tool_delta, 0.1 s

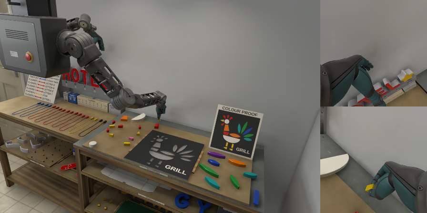R 42 684 1434, 1 100 0, 23 0 97, 5, tips 15 32 124, 16 62 125, 7 44 67, -10 41 59. L -442 256 1621, 0 100 0, -41 0 -91, 96, tips 15 12 123, 21 -106 124, 4 -106 125, -13 -107 122. Base. Camera 737, 3 38 92, 100 -7 0

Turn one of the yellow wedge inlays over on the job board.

R520482478501501516495t501509498i501492497m500500497r500501499 L500500500 B500500500
